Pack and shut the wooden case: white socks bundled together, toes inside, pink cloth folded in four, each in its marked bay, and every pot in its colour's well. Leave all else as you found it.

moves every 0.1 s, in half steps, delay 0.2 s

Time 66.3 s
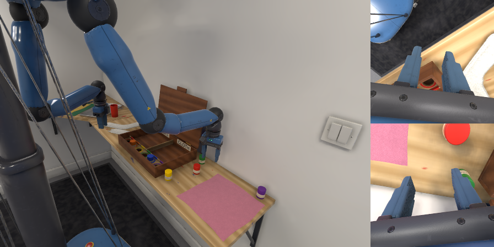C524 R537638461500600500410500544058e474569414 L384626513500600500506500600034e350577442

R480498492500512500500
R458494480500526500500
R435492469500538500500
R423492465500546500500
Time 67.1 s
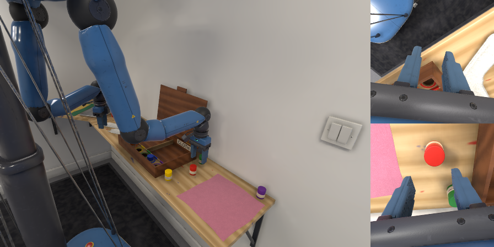C524 R520637454501600500431500573058e458576403 L384626513500600500506500600034e350577442

R503504501500500500500
hold
R497504499
R487516494500502500500
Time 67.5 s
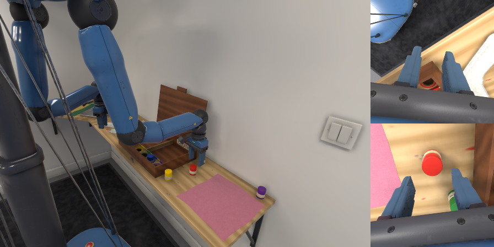C524 R520638453500600500433500574058e457576403 L384626514500600500506500600034e350577442

R480532490
R487544492
R497544497
R500528500
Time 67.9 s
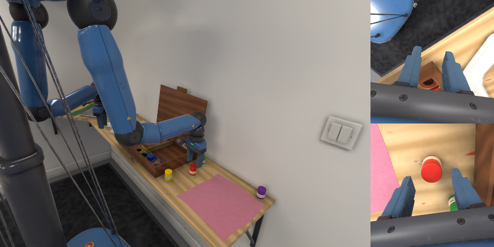C524 R517643452500600500434500575058e455576401 L384626513500600500506500600034e350577442

hold
hold
R499500498499500498469
hold
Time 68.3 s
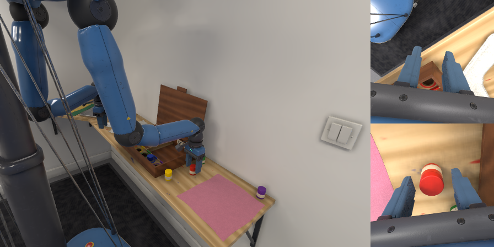C524 R517647452500600500434500575058e456576402 L384626513500600500506500600034e350577442

R500502500500500500500
hold
hold
hold
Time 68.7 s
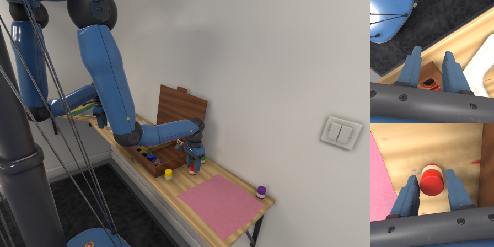C524 R516647452500600500434500575033e455576401 L384626513500600500506500600034e350577442

hold
R500502500500500500492
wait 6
R500478500
R499448503
R485424511
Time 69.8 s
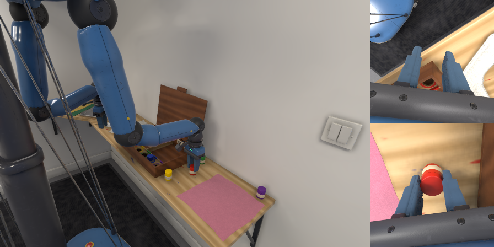C524 R517645452500600500434500575033e455577401 L384626513500600500506500600034e350577442

R463412523
R432438542
R403472558
R392492568
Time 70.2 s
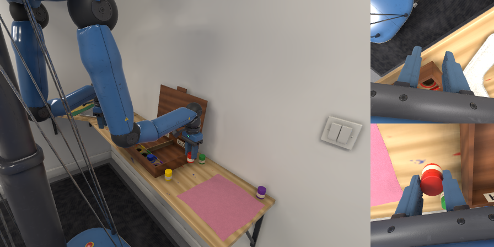C524 R508628457501600500434501575033e452577400 L384626513500600500506500600034e350577442

R389502571
R390504569
R390504569
R390504569
